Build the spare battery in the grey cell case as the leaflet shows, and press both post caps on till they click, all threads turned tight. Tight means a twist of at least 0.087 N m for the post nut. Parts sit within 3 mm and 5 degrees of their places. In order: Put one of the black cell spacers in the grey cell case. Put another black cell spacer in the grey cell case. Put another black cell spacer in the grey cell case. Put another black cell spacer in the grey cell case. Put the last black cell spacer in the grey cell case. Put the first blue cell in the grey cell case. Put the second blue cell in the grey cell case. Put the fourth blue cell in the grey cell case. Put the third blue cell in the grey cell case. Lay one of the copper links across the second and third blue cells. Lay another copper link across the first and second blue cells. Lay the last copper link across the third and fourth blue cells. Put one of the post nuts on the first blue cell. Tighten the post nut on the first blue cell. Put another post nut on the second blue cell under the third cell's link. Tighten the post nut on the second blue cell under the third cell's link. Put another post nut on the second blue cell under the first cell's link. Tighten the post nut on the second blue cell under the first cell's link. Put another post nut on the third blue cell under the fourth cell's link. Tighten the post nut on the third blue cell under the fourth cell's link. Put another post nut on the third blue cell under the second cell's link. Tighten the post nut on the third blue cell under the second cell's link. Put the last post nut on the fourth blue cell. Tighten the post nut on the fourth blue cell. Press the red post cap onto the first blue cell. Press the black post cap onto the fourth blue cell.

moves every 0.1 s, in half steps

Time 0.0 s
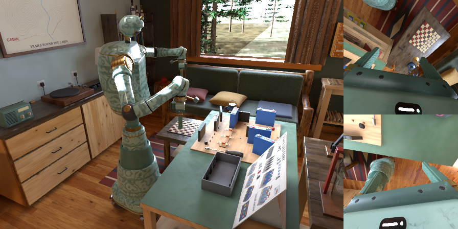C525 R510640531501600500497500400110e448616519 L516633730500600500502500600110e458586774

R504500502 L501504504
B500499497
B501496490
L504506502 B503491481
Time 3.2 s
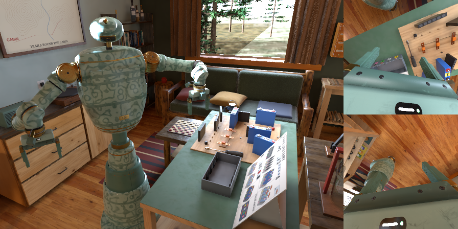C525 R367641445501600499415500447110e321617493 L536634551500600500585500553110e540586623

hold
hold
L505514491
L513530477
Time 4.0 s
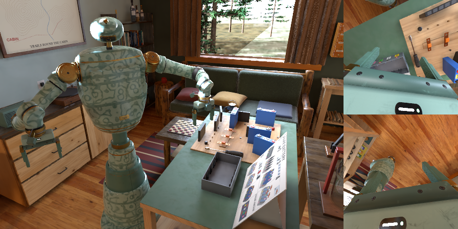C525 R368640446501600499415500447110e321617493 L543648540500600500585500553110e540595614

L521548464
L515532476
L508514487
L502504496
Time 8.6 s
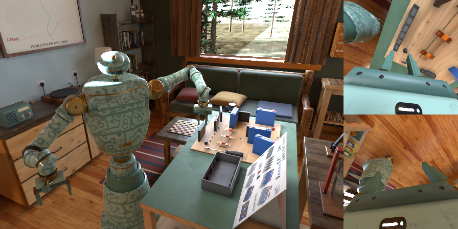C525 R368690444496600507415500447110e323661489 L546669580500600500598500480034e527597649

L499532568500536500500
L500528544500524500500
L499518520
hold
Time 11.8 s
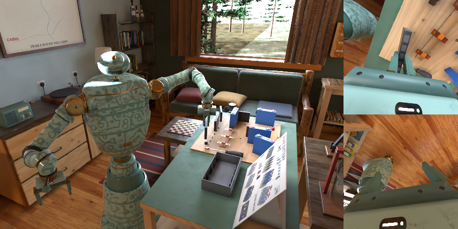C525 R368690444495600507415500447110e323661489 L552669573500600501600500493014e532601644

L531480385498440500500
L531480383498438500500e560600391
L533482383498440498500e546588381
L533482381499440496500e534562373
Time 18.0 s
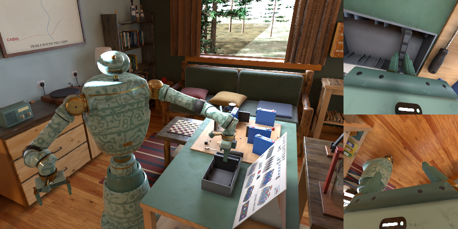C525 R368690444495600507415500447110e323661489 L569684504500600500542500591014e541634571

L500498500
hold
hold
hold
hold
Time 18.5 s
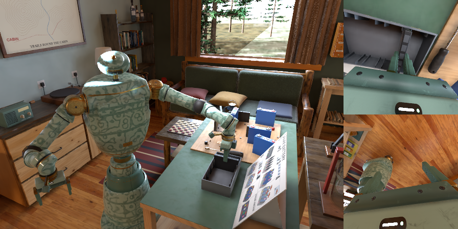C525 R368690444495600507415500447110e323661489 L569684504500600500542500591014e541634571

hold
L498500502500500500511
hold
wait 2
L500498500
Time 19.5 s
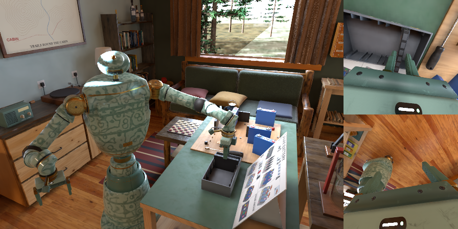C525 R368690444495600507415500447110e323661489 L569678505501600500543500590025e542631572

L502464545502516500500
L505482573502524500500
L505492599500532500500
L507496618500540502500
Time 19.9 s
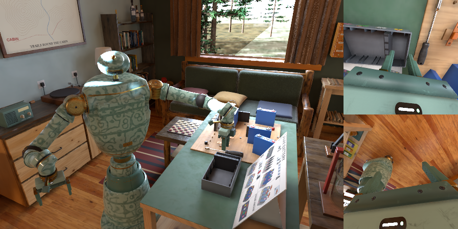C525 R368690444496600507415500447110e323661489 L570673518502600500556499583035e546629587

L508498628502544502500
L507498630502544500500
L506498628502544500500
L506496628502544502500
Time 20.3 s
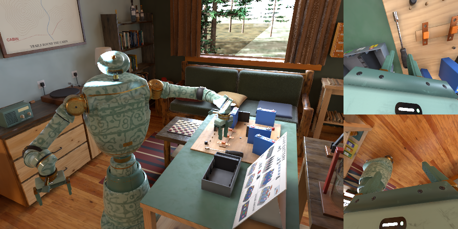C525 R368690444496600507415500447110e323661490 L572672544502600500579499561035e546625613

L508496628502544502500
L508498628502544500500
L506498628502544500500
L506496628502544502500
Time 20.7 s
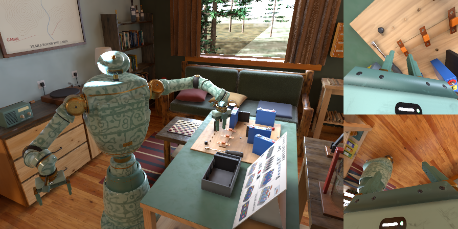C525 R368690444496600507415500447110e323661490 L573672571501600500594499533035e539610635

L508496628500544502500
L508496624500542500500
L508496626500542500500
L508498626500544500500
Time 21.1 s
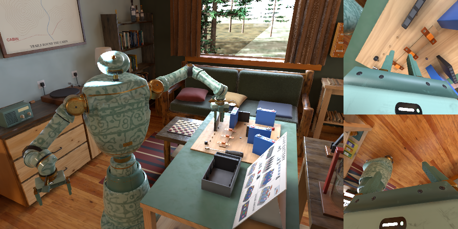C525 R368690444496600507415500447110e323661490 L575671598501600499600499503035e526595649

L507500622500542500500e448486546
L507500616500540500500
L506506594502534500500
L504514565502524500500
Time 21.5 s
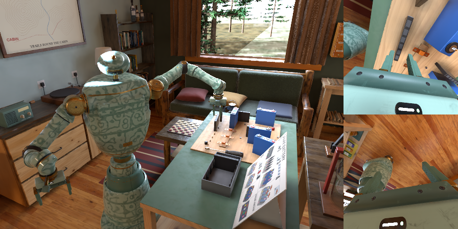C525 R368690444496600507415500447110e323661489 L577672621501600499597499475035e517593657

L501514536502512500500
hold
L500502502
hold
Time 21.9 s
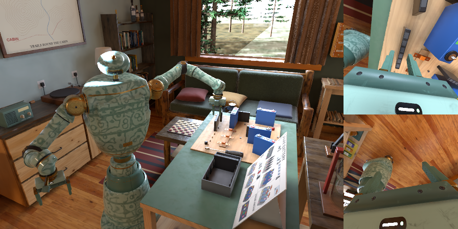C525 R368690444495600507415500447110e323661489 L577674626501600500595499470035e516593658

L500500500500502500500
hold
L500498500500500500500
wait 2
L500502500
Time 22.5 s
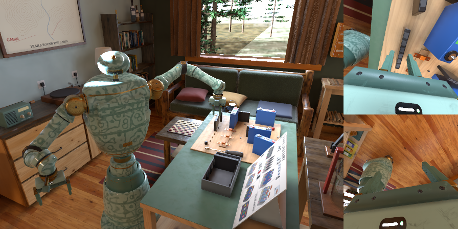C525 R368690444495600507415500447110e323661489 L577674626500600500595499469035e516593658

L502516498
L504530497
L502534498
L502530500
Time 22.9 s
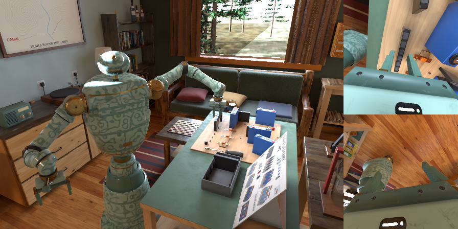C525 R368690444495600507415500447110e323661489 L578679625500600500595500469035e518595657

L500524500
L500518500
hold
hold
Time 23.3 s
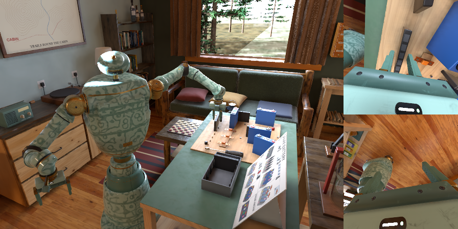C525 R368690444495600507415500447110e323661489 L578683625500600500595500469035e519596656

hold
L498500502500500500465
hold
hold
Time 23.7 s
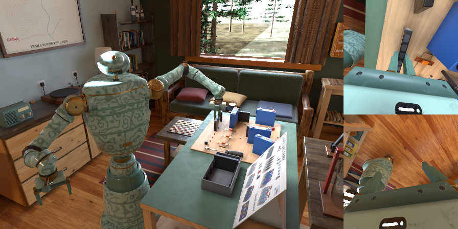C525 R368690444495600507415500447110e323661489 L577683626500600500595499469014e519596656

hold
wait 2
L500474498500498500500
L501452494
L501446480500492500500
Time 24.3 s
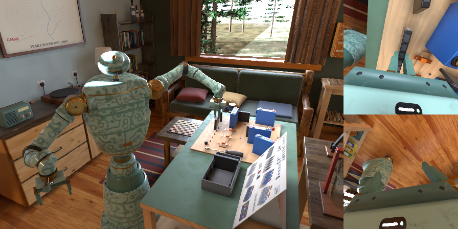C525 R369690444495600507415500447110e323661489 L578678625501600500595499470014e518595657

L499454462500484500500
L499464431500472500500e518494484
L498472403500464500500e534502472
L498480387500458500500e545510461
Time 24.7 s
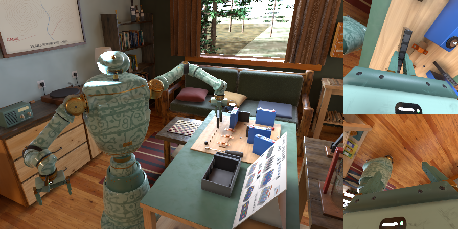C525 R368690444495600507415500447110e323660490 L577670611501600500599499488014e521593653

L497482381500454500500e550518454
L498482377500452500500e555532449
L498482377498452500500e558548443
L498482377498452500500e559572437
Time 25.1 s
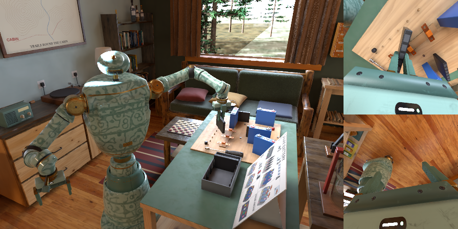C525 R368690444495600507415500447110e323660489 L577666586501600501598499522014e533599643

L498480377498452500500e558596425
L500480377498452500500
L500484377498450500500
L499484379500450500500
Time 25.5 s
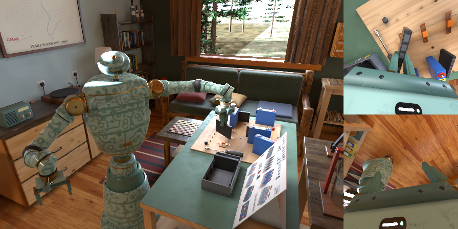C525 R369690444495600507415500447110e323661489 L577663560500600500584500554014e544620624

L498482377500452498500
L498480375500452498500
L497482379498452500500
L498486389498456500500
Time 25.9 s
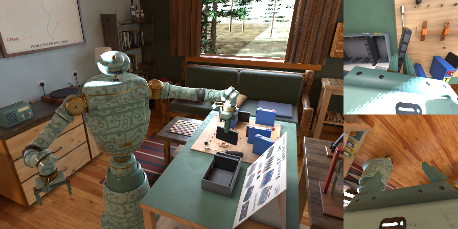C525 R368690444495600507415500447110e323661489 L576659534499600501561500580014e548626597

L498494405498462498500
L499512431498472498500
L499528458498484498500
L500540482500492500500
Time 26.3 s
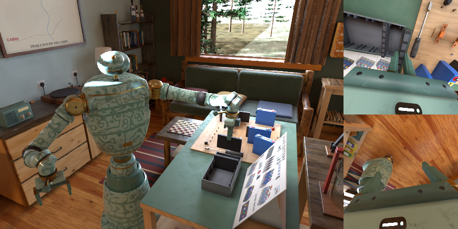C525 R368690444495600507415500447110e323661489 L576661518500600500543500590014e546626582

L501542496500496500500
L502526500
L502508502
hold
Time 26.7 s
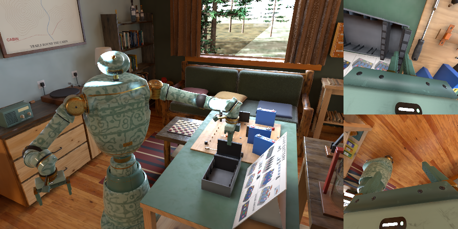C525 R368690444495600507415500447110e323661489 L576667517500600500542500591014e545629582

hold
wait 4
L500500500
L502502500500502500500
L500506500
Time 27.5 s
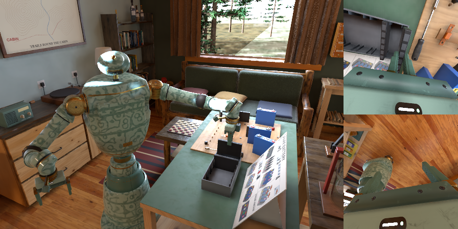C525 R368690444495600507415500447110e323661489 L576667518500600500542500591014e545629581

L500508500
L500510500
L500510500
L498510500
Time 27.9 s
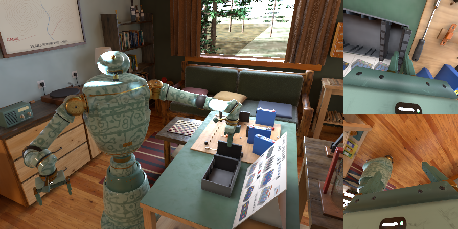C525 R368690444495600507415500447110e323661489 L576669517500600500542500591014e545630581

L498512502
L500514500
L500510500
L500508502
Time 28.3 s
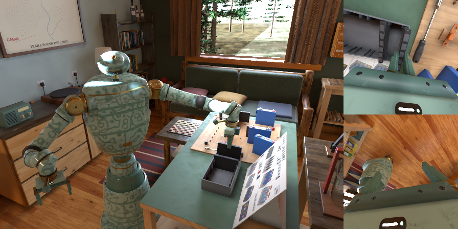C525 R368690444495600507415500447110e323661489 L576672517500600500542500591014e545631582

L500510502
L500510500
L500510500
L500508500
